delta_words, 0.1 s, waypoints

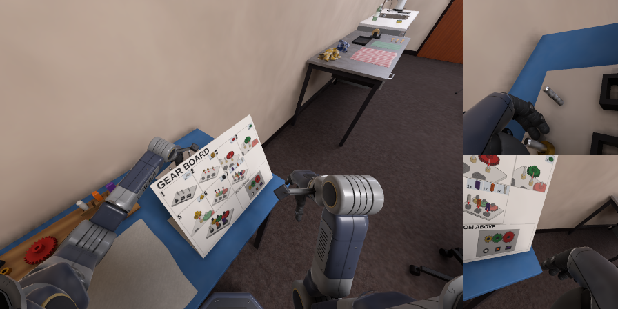R 183 467 272, 0 100 0, 0 0 100, 96, tips 15 -12 123, 21 106 124, 4 106 125, -13 107 122, -28 104 102. L -232 606 522, 1 100 0, 21 0 -98, 34, tips 15 -22 124, 23 -71 125, 6 -72 125, -10 -41 65, -21 -40 59. Base. Head 0 46. Camera 1477, 0 72 70, 100 0 0

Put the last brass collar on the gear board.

R right 0 tipaway 0 L left 1 up 38 near 1 tipaway 0 close 1t500500500i500499500m500501500r500500500l500500501 B500500500 E503499
